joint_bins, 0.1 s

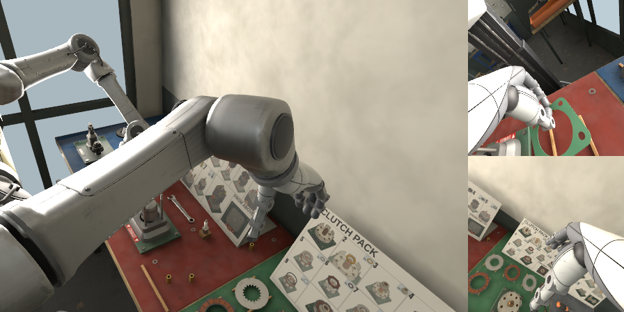R joints 47 126 -29 119 113 -60 24, 474 -511 1374, 0 0 -100, 100 0 0, 104, tips 9 -10 133, 25 112 135, 7 113 135, -11 113 131. L joints 84 54 -119 101 -53 64 45, 401 210 928, -2 -1 -100, 99 14 -2, 0, tips 18 -42 123, 20 -60 124, 7 -49 67, -11 -47 60. Torso joints 825. Base. Camera 155 -748 1757, 53 62 -58, 80 -59 11

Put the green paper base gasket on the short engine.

128 128 129 127 128 127 128 255 128 128 128 128 128 128 128 128 128 128 128 128 137 127 131 133 133 133 132 0 128 128 128 128 128 128 128 128 128 128 128 128 127 128 128 128
